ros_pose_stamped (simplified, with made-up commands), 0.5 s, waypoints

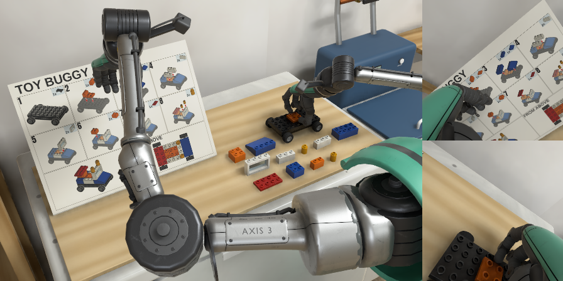R 591 -53 45, 5 9 -99, 100 1 5, 19, tips 17 23 106, 17 70 107, 6 45 64, -10 42 57, -22 41 52. L 541 407 284, 0 0 -100, -100 0 0, 96, tips 15 12 123, 21 -106 124, 4 -106 125, -13 -107 122, -28 -104 102. Base. Camera -209 610 759, 71 -36 -61, -47 -88 -3
right_pose: {position: {x: 0.5911, y: -0.0526, z: 0.0448}, orientation: {x: -0.704, y: -0.709, z: -0.049, w: 0.014}}
right_gripper: {position: 0.0193}
right_thumb: {thumb_x: 0.0165, thumb_y: 0.0231, thumb_z: 0.1061}
right_index: {index_x: 0.0175, index_y: 0.0701, index_z: 0.1073}
right_middle: {middle_x: 0.0062, middle_y: 0.0447, middle_z: 0.0638}
right_ring: {ring_x: -0.0097, ring_y: 0.0424, ring_z: 0.0570}
right_little: {little_x: -0.0217, little_y: 0.0411, little_z: 0.0519}
left_pose: {position: {x: 0.5413, y: 0.4071, z: 0.2837}, orientation: {x: 0.707, y: -0.708, z: 0.001, w: 0.001}}
left_gripper: {position: 0.0960}
left_thumb: {thumb_x: 0.0151, thumb_y: 0.0120, thumb_z: 0.1231}
left_index: {index_x: 0.0211, index_y: -0.1057, index_z: 0.1242}
left_middle: {middle_x: 0.0040, middle_y: -0.1062, middle_z: 0.1253}
left_ring: {ring_x: -0.0125, ring_y: -0.1069, ring_z: 0.1215}
left_little: {little_x: -0.0281, little_y: -0.1044, little_z: 0.1022}
base: {forward: 0.0000, left: 0.0000, turn_left: 0.000}

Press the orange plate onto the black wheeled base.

right_pose: {position: {x: 0.5712, y: -0.0508, z: 0.0576}, orientation: {x: -0.705, y: -0.709, z: -0.017, w: 0.003}}
right_gripper: {position: 0.0260}
right_thumb: {thumb_x: 0.0158, thumb_y: 0.0184, thumb_z: 0.1062}
right_index: {index_x: 0.0165, index_y: 0.0742, index_z: 0.1073}
right_middle: {middle_x: 0.0062, middle_y: 0.0439, middle_z: 0.0731}
right_ring: {ring_x: -0.0096, ring_y: 0.0402, ring_z: 0.0642}
right_little: {little_x: -0.0217, little_y: 0.0396, little_z: 0.0555}
left_pose: {position: {x: 0.5414, y: 0.4070, z: 0.2837}, orientation: {x: 0.707, y: -0.708, z: 0.001, w: 0.001}}
base: {forward: 0.0001, left: 0.0000, turn_left: 0.000}
